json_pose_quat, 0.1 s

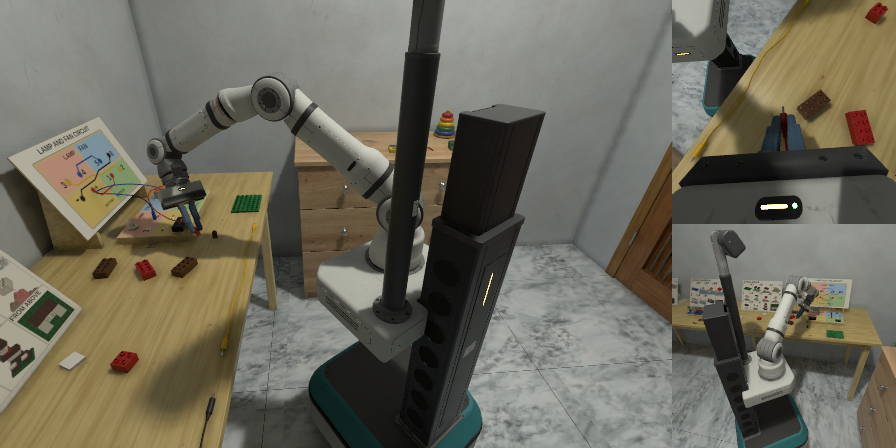R 417 419 88, -60 -2 -80, -3 100 0, 9. Base. Camera -446 601 567, 68 -53 -51, -61 -79 0
{"arm": {"position": [0.417, 0.419, 0.088], "rotation": [0.316, 0.016, -0.949, 0.003], "gripper": 0.009}, "base": [0.000, 0.000, 0.000]}

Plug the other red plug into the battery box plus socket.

{"arm": {"position": [0.445, 0.421, 0.109], "rotation": [0.187, 0.043, -0.981, 0.005], "gripper": 0.000}}
